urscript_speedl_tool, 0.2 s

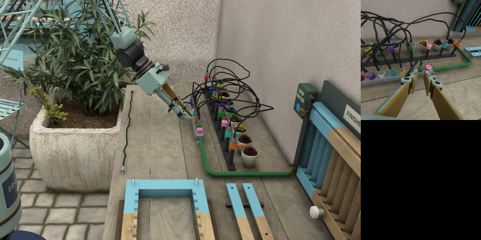R 55 669 1368, 70 70 -17, -24 1 -97, 23. Base. Camera 756, 2 45 89, 100 -5 0

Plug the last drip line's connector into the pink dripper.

speedl(in_tool([-0.084, 0.111, -0.223, -0.04, -0.05, -0.54]), a=5)
rq_move(221)
set_base([0.000, 0.000, 0.00])
